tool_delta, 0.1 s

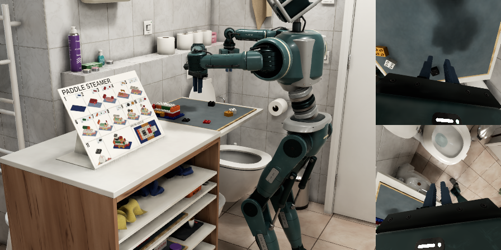R 238 472 2572, 1 100 0, 96 -1 27, 12. L 50 521 2259, 0 100 -1, -56 0 83, 29. Base. Camera 1506, 0 30 95, 100 0 0

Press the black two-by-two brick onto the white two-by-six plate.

R500500500 L445504508499499462500
